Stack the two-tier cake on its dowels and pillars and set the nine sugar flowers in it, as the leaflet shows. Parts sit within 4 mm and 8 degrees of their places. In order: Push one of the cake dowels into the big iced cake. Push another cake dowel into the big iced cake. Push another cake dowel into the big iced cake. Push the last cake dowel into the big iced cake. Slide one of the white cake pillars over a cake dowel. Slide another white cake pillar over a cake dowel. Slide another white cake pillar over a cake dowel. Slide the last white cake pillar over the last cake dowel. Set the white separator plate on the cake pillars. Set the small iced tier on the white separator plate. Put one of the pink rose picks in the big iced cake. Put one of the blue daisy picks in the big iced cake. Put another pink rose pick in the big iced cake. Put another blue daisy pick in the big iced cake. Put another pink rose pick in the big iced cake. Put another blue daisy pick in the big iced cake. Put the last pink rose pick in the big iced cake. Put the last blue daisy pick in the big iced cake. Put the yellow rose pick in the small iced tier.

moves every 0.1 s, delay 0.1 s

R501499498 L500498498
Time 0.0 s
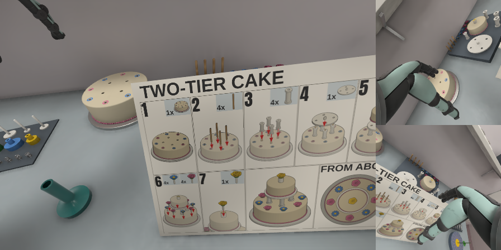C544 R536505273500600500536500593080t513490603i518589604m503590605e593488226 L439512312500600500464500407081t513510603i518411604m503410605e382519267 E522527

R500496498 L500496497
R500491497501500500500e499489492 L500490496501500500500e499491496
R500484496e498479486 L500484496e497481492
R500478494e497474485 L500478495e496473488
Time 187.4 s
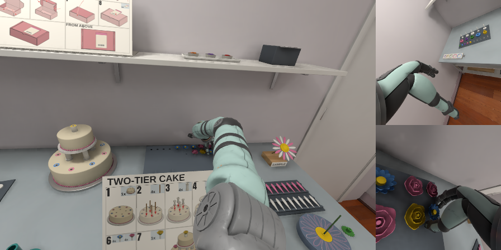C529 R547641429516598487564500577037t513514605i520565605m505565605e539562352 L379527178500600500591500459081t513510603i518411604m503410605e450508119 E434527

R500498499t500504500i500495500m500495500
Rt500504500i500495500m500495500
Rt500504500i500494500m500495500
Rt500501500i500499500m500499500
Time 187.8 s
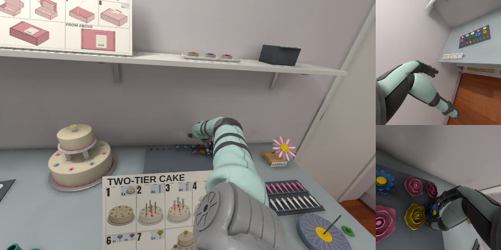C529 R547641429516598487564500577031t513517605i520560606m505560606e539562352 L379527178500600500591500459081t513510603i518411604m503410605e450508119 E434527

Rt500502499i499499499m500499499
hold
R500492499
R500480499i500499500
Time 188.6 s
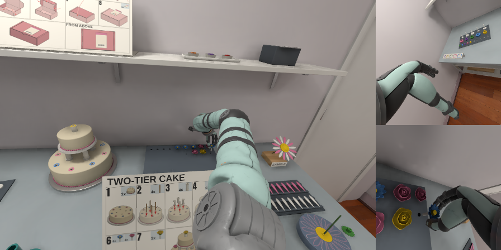C529 R547629429516598487565500576030t513517604i520560605m505560605e542554352 L379527178500600500591500459081t513510603i518411604m503410605e450508119 E434527

R501455499499506500500
R500453499499507500500
R500453499500507500500
R501454499500507500500
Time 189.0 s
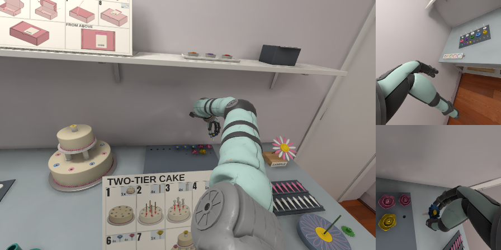C529 R547609429515598485572500569030t513517604i520560605m505560605e544545350 L379527178500600500591500459081t513510603i518411604m503410605e450508119 E434527

R502459502500506500500
R502467505500505500500
R502479505500504500500
R501490502
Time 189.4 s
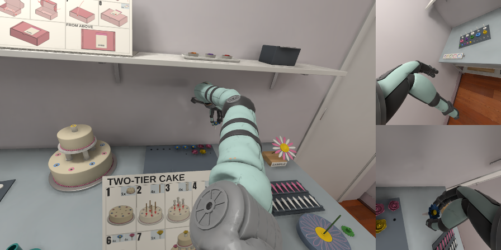C529 R547593431513598484578500563030t513517604i520560605m505560605e542543350 L379527178500600500591500459081t513510603i518411604m503410605e450508119 E434527

hold
hold
hold
R501498498 B502501502
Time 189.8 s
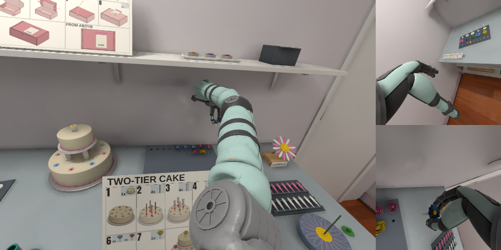C529 R548592431513598483578500562030t513517604i520560605m505560605e541543350 L379527178500600500591500459081t513510603i518411604m503410605e450508119 E434527

B509504507
B519507513
B529511520
B537515527
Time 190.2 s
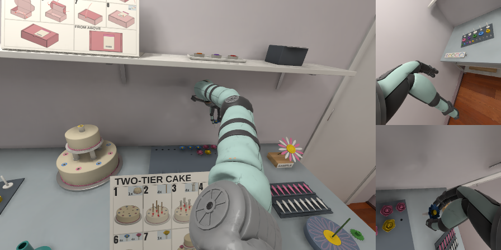C529 R547592431512598484578501562030t513517604i520560605m505560605e541543350 L379526178499600500591501459081t513510603i518411604m503410605e448508120 E434527

B545519533
B551522537
B556523541
B559525543
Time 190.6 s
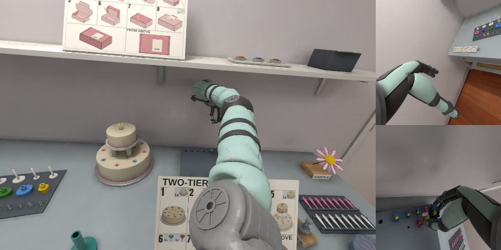C529 R547592431513598484578500562030t513517604i520560605m505560605e541543350 L379527178500600500591500459081t513510603i518411604m503410605e449508119 E434527

B560526544
B559526544
B558525543
B555523541
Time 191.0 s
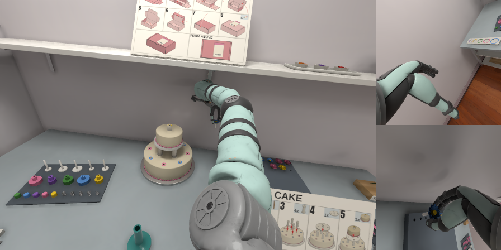C529 R548592431513598483578500562030t513517604i520560605m505560605e542543350 L379527178500600500591500459081t513510603i518411604m503410605e451508119 E434527

B550521537
B544518532
B536515526
B527511520
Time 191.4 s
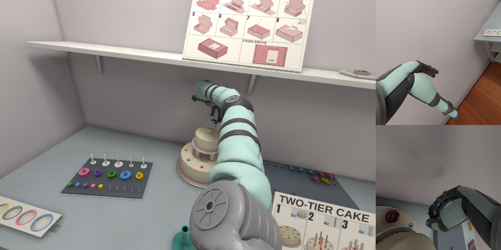C529 R549592431513598483578500562030t513517604i520560605m505560605e546543350 L380527178500600500591500459081t513510603i518411604m503410605e453508119 E434527

B518507513
B508503506
hold
hold
